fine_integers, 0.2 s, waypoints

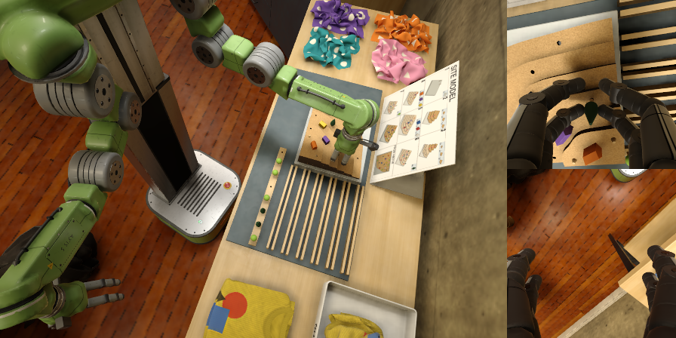R 268 -549 222, 0 0 -100, 54 84 0, 126, tips 18 -74 147, 18 74 147, -18 74 147, -18 -74 147. L 605 241 103, 4 6 -100, 9 -99 -5, 15, tips 19 15 146, 18 -15 147, -18 -16 147, -18 16 147. Base. Camera 608 -349 1028, -22 37 -90, 84 55 1
26811,-54949,22167,-8768,-30133,20,12610,1842,-7383,14668,1842,7365,14673,-1842,7365,14673,-1842,-7365,14673,60471,24067,10317,-30843,-1373,-642,1452,1851,1548,14641,1842,-1503,14656,-1842,-1557,14651,-1842,1576,14652,0,0,0

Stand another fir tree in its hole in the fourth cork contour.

26806,-54954,22167,-8767,-30127,14,12610,1842,-7381,14669,1842,7362,14674,-1842,7362,14674,-1842,-7362,14674,60510,24058,10356,-30889,-1379,-730,1486,1851,1541,14651,1842,-1533,14667,-1842,-1364,14560,-1842,1415,14596,-8,15,2
